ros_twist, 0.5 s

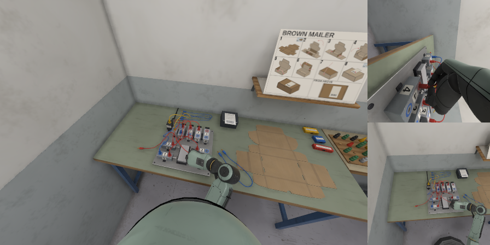R 508 -10 74, 75 6 -66, 0 100 9, 0, tips 18 50 125, 26 61 128, 8 53 76, -14 51 68. Base. Head 7 46. Camera 108 10 755, 69 8 -72, 11 -99 0

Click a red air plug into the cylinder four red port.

twist: {linear: {x: 0.001, y: 0.000, z: 0.017}, angular: {x: 0.00, y: 0.02, z: 0.00}}
gripper: {position: 0.015}
thumb: {thumb_x: -0.009, thumb_y: -0.075, thumb_z: 0.031}
index: {index_x: -0.014, index_y: 0.083, index_z: 0.033}
middle: {middle_x: 0.000, middle_y: -0.003, middle_z: 0.024}
ring: {ring_x: 0.000, ring_y: -0.002, ring_z: 0.019}
cmd_vel: {linear: {x: 0.000, y: 0.000}, angular: {z: 0.000}}
head: {pan: 0.00, tilt: 0.00}
